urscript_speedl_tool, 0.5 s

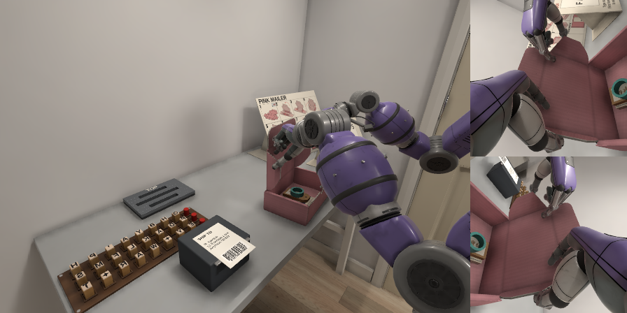R 226 276 781, -46 81 37, -85 -27 -46, 32, tips 15 14 124, 14 77 125, 6 43 74, -10 41 66. L 121 275 638, -49 81 33, -20 26 -94, 32, tips 16 -14 124, 14 -77 126, 6 -43 74, -10 -40 66. Base. Camera 449, 0 39 92, 100 -1 0

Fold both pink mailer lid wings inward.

speedl(in_tool([0.020, 0.022, -0.006, 0.13, -0.07, 0.22]), a=5) # right
rq_move(168) # right
set_thumb([0.000, 0.000, 0.002]) # right
set_index([0.001, 0.003, 0.000]) # right
set_middle([0.000, 0.000, 0.000]) # right
set_ring([0.000, 0.000, 0.000]) # right
speedl(in_tool([0.021, -0.023, -0.005, -0.14, -0.07, -0.21]), a=5) # left
rq_move(169) # left
set_thumb([-0.001, -0.002, 0.002]) # left
set_index([0.002, -0.005, -0.001]) # left
set_middle([0.000, 0.000, 0.000]) # left
set_ring([0.000, 0.000, 0.000]) # left
set_base([0.000, 0.000, 0.000])
